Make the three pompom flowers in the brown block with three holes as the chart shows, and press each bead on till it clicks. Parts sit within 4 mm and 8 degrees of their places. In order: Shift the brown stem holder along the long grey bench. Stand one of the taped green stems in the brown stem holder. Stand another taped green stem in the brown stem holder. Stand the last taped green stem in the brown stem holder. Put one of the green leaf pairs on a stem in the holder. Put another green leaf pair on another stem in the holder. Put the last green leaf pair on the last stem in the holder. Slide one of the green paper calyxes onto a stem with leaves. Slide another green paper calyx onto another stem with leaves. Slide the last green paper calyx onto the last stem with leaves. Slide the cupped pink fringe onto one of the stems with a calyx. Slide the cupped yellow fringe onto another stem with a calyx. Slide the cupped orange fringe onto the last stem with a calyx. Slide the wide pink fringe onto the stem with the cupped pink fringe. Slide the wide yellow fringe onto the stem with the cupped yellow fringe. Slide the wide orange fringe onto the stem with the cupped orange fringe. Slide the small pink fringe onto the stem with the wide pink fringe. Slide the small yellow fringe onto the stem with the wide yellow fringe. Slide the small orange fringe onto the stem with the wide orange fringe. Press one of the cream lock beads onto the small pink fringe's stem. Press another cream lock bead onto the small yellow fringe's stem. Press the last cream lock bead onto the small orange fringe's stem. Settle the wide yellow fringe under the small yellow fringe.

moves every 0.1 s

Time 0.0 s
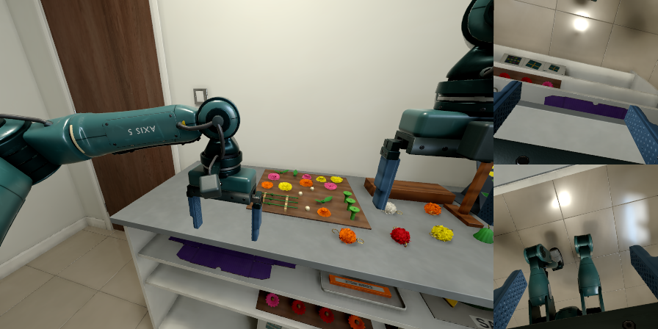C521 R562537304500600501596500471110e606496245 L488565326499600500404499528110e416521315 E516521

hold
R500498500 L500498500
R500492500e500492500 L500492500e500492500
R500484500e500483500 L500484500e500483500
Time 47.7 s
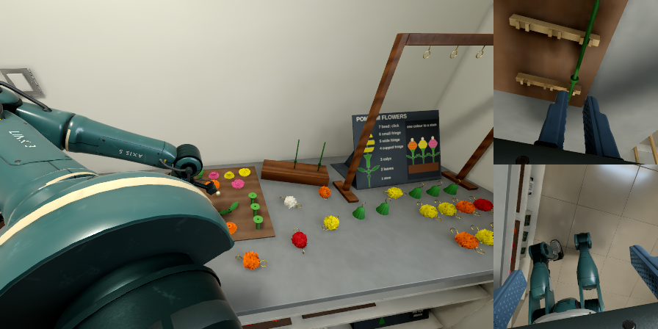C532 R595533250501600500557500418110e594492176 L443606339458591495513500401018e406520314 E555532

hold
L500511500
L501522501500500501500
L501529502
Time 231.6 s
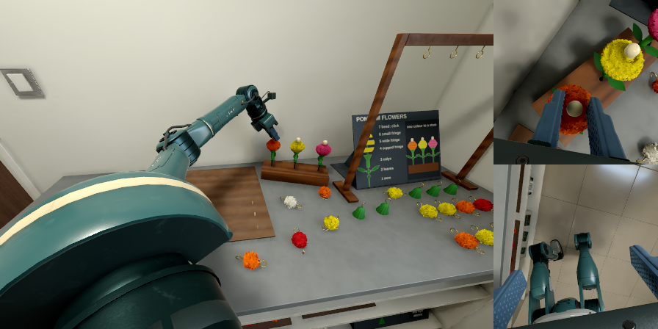C532 R595533250501600500557500418110e594492176 L528580427551582526545500411025e457555354 E555532

L497491498
L492484496500500500509
L482481490
L472483483500500500521
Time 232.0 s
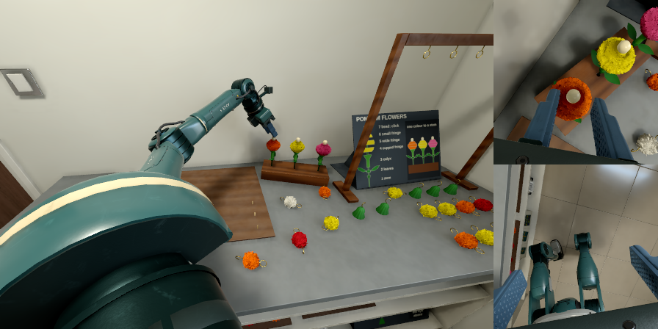C532 R595533250501600500557500418110e594492176 L523574424551582526545500411038e453554354 E555532

L465488478
L464493476500501500518
L465496475
L465496475499500500517
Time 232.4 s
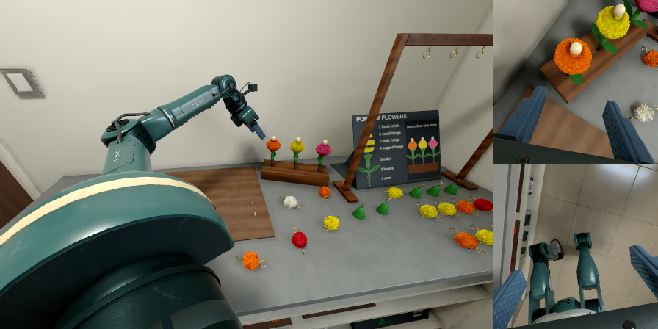C532 R595533250500600500557500418110e594492176 L508571414551582526544501410065e434546347 E555532

L465496475
L466496476500500500510e465468471
L472497480
L480498486
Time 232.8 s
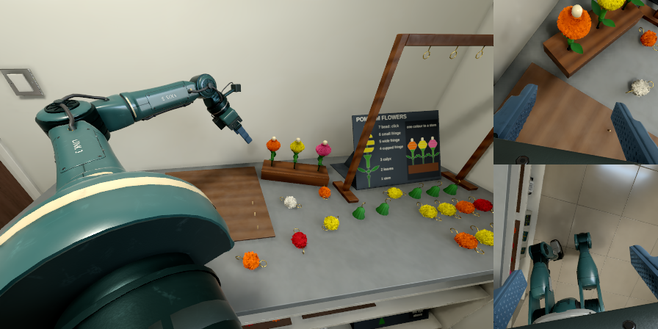C532 R595533250501600500557500418110e594492176 L495569405551582527545501411080e419533335 E555532

L489500493
hold
hold
hold
L508499501499497500500
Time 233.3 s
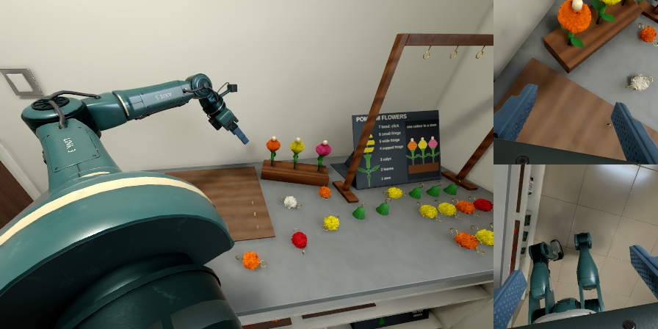C532 R595533250501600500557500418110e594492176 L494569404551582526545501410080e417531333 E555532

L517499502499492500500
L529499504500487500500
L537498505500483500500
L541497505500481500500
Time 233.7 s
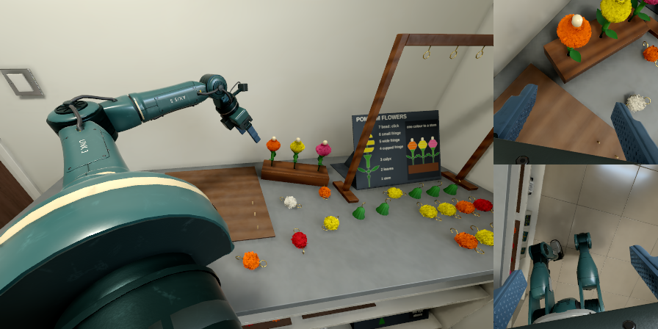C532 R595533250501600500557500418110e594492176 L504569405546582534559500419080e423535339 E555532

L542497506500480500500
L541498506500480500500
L542499507500480500497
L543501509500480500500
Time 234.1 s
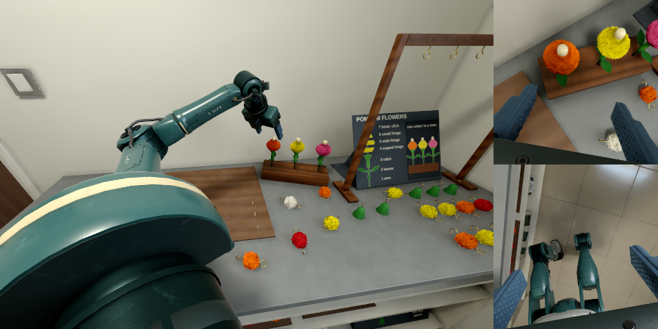C532 R595533250501600500557500418110e594492176 L522568408534582545580500440079e442552350 E555532

L545505512500480500493
L548510514500480500500
L547513514501482500500
L538511511501486500500
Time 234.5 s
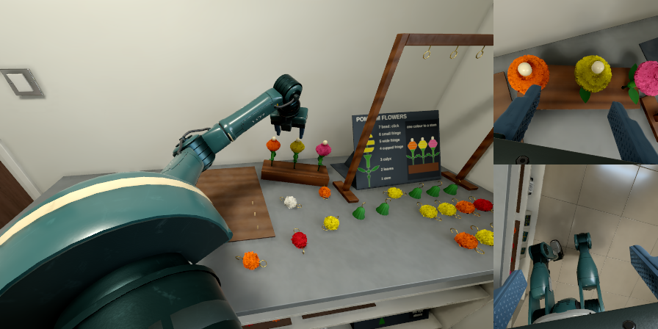C532 R595533250501600500557500418110e594492176 L541571413520582553593500464072e470559355 E555532

L526508508501490501500
L513504505
L504502502501499500497
L499501501501500499497
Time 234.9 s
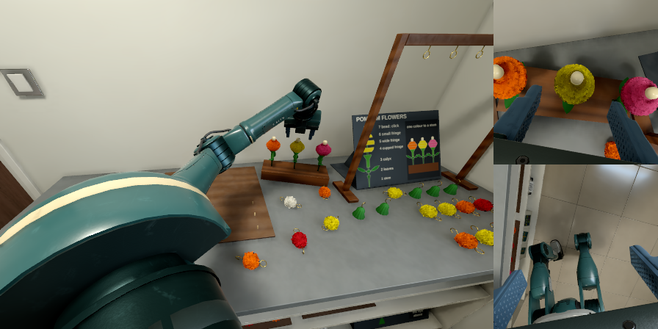C532 R595533250501600500557500418110e594492176 L548573415515582555596501473069e479559354 E555532

hold
L500500500
hold
hold
hold
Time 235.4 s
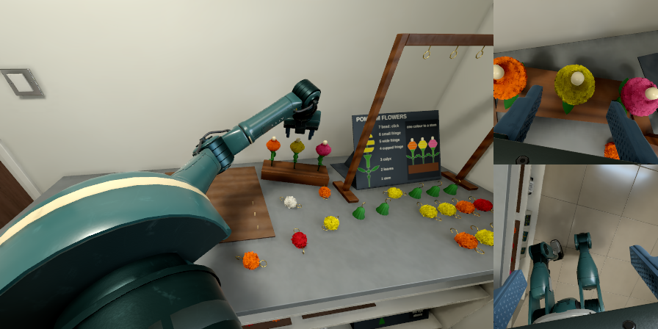C532 R595533250501600500557500418110e594492176 L548573415515582556596500473069e479559355 E555532

L501508506
L503516511
L505523515
L505525517
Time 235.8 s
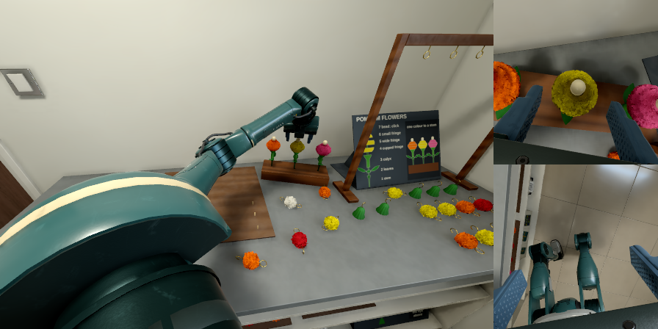C532 R595533250501600500557500418110e594492176 L550580420515582555596500473069e480561354 E555532

L504523516500500500500
L503518513
L502510507
hold
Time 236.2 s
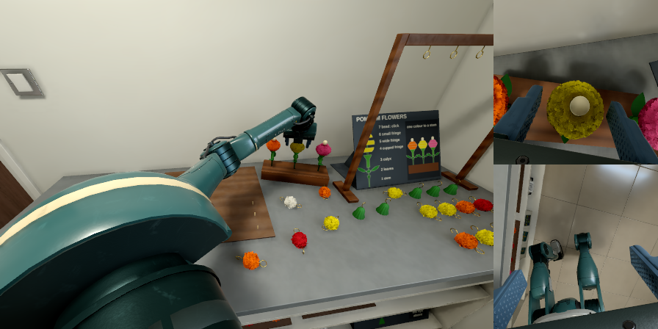C532 R595533250501600500557500418110e594492176 L551587424515582555596500473069e483562353 E555532

hold
L500500500500500500497
hold
L500500500500500500497
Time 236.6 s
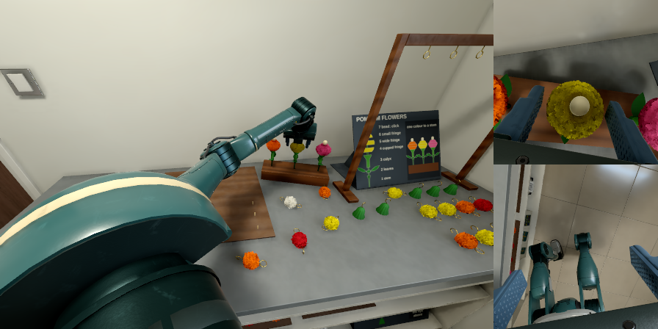C532 R595533250501600500557500418110e594492176 L551587424515582555596500473063e483562353 E555532

hold
L500499500500500500497
hold
L500500500500500500497
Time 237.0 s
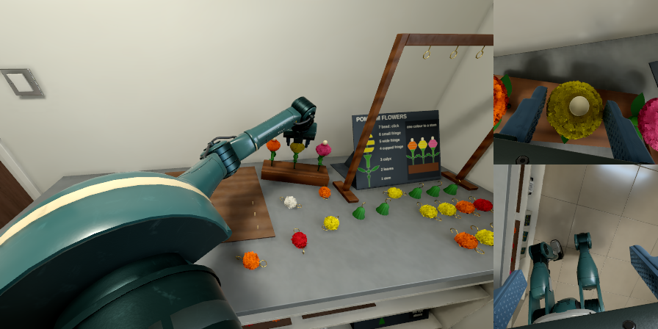C532 R595533250501600500557500418110e594492176 L551587424515582555596500473057e483562353 E555532

hold
L500500500500500500497
hold
L500500500500500500497
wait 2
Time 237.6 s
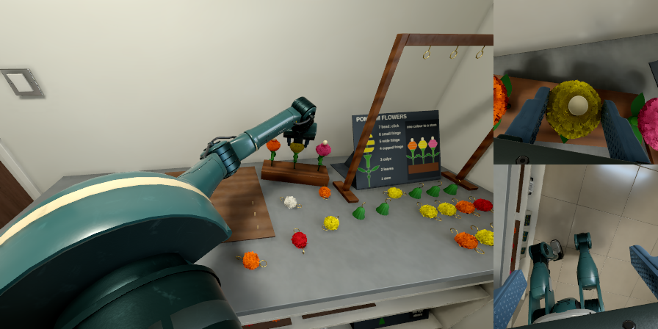C532 R595533250501600500557500418110e594492176 L551587424515582555596500473055e483562353 E555532

L501500498
L501500497
L501500496
L501500497
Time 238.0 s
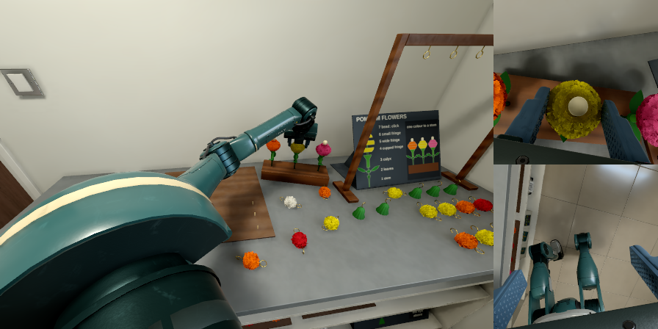C532 R595533250501600500557500418110e594492176 L551587423515582555596501473055e483563353 E555532

L502500498
hold
hold
hold
L500501500500500500518
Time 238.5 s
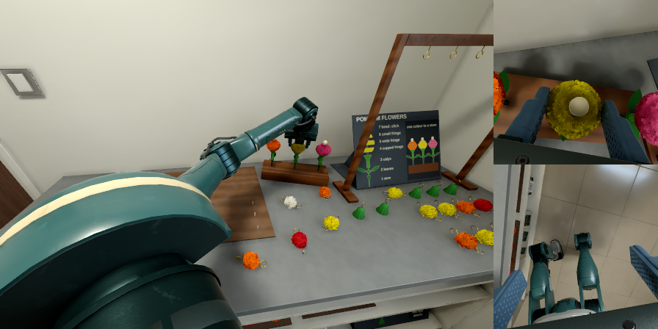C532 R595533250501600500557500418110e594492176 L552587423515582555596501473055e483563353 E555532

hold
hold
hold
hold
hold
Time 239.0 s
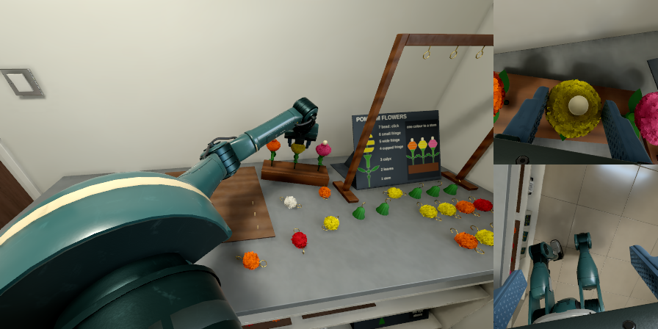C532 R595533250501600500557500418110e594492176 L552587423515582555596501473062e483563353 E555532

L500500500
hold
hold
hold
L499495497
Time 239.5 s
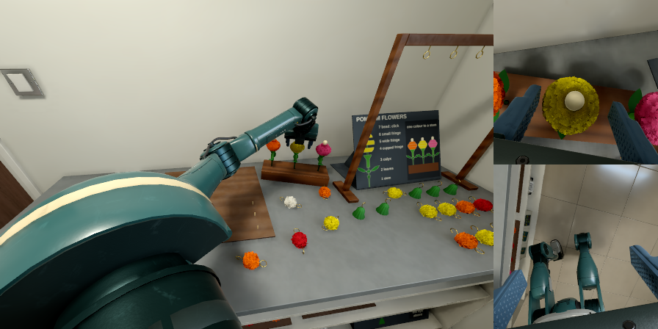C532 R595533250501600500557500418110e594492176 L552587423515582555596501473073e483563353 E555532

L497488492
L494477485
L491467477
L481466475500500500503
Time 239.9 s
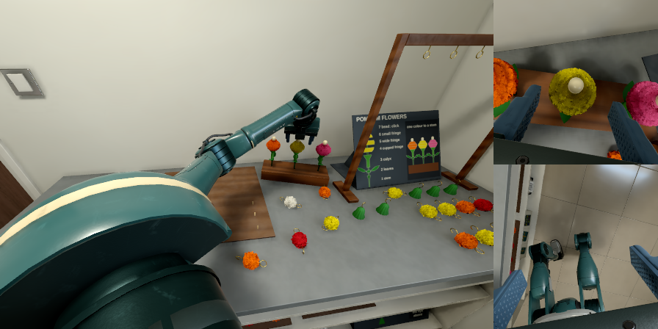C532 R595533250501600500557500418110e594492176 L549578417515582556596500473073e479561354 E555532

L467474476
L455484480499500500504
L449491482
L448494484499500501505
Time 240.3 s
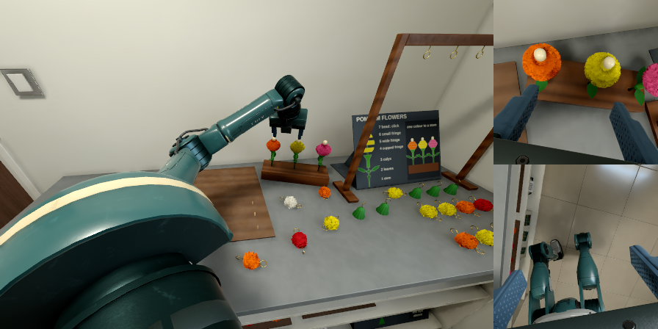C532 R595533250501600500557500418110e594492176 L533570408516582556596500473077e461559354 E555532

L449495485
L456496487
L467497490
L481499493
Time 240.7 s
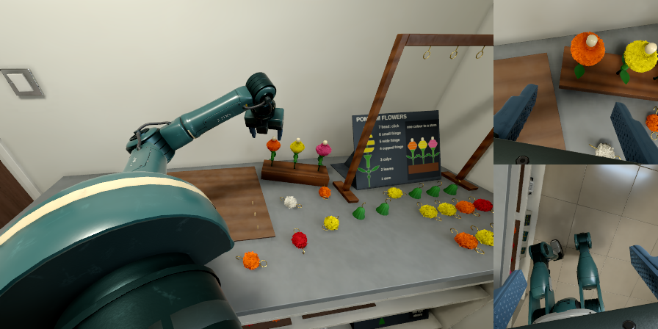C532 R595533250501600500557500418110e594492176 L515568402515582556596501473079e441552350 E555532

L492499497
hold
hold
hold
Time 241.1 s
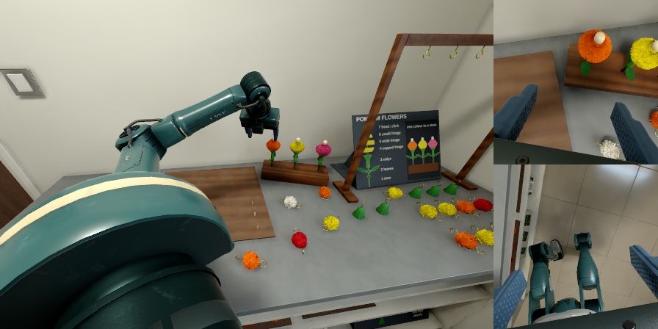C532 R595533250501600500557500418110e594492176 L513568401515582555596501473079e439550349 E555532

hold
hold
hold
hold
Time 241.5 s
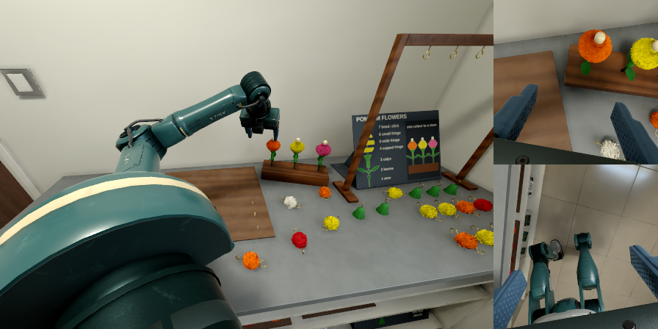C532 R595533250501600500557500418110e594492176 L513568401515582555596501473079e439550349 E555532

hold
hold
hold
hold
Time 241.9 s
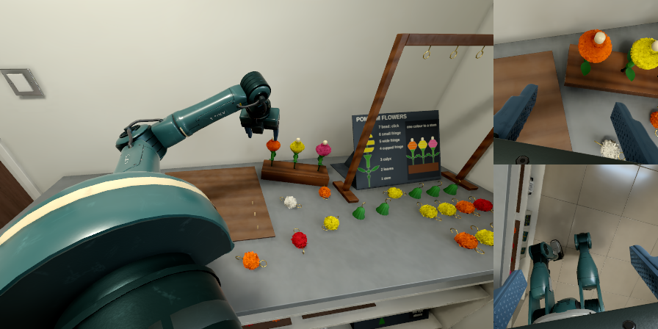C532 R595533250501600500557500418110e594492176 L513568401515582555596501473079e439550349 E555532

done
